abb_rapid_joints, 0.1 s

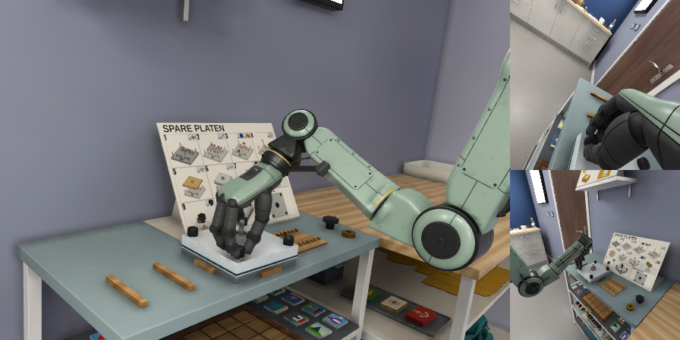R joints -5 9 108 38 -102 -62, 509 170 70, 1 3 -100, 17 98 4, 13, tips 20 39 148, 31 72 150, 8 71 149, -13 51 67. Torso joints 674. Base. Camera -92 691 377, 73 -66 -19, -65 -75 9
MoveAbsJ [-5.0,9.5,107.5,38.4,-101.7,-61.8], vmax, fine, tool0;
g_MoveTo 13.2;
Set_thumb [19.8,39.4,148.4];
Set_index [30.6,71.9,149.7];
Set_middle [8.0,71.5,148.7];
Set_ring [-13.2,51.4,67.3];
Set_torso [674.0];
Set_base [0.0,0.0,0.0];

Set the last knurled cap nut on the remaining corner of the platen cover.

MoveAbsJ [-5.0,9.3,107.2,38.3,-101.3,-62.1], vmax, fine, tool0;
g_MoveTo 0.0;
Set_thumb [22.5,58.0,142.4];
Set_index [28.6,60.7,145.8];
Set_middle [7.4,64.3,146.2];
Set_ring [-13.2,50.8,67.9];
